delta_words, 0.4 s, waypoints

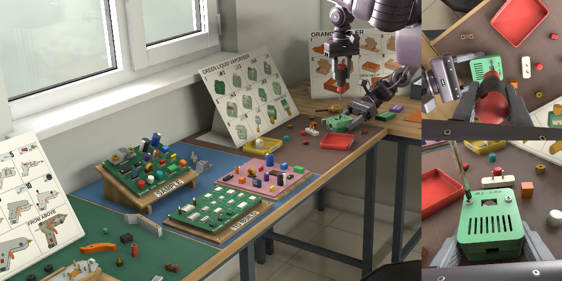R 441 721 1982, -81 45 -38, -42 0 91, 66. L 422 526 1944, 0 100 0, -98 0 -21, 33. Base. Camera 1478, -2 36 93, 100 6 0

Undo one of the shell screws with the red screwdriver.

R right 0 tipaway 0 close 10 L left 1 up 1 cw 23 close 10 B500500500
